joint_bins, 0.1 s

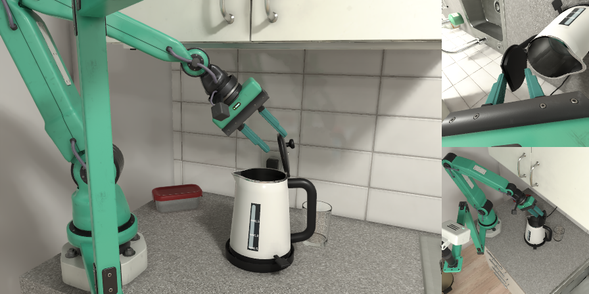R joints 20 -28 142 19 -80, 327 -116 267, 68 -24 -69, -58 39 -71, 36. Camera -100 -727 430, 44 87 -24, 89 -45 1

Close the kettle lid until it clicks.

128 132 124 137 130 117
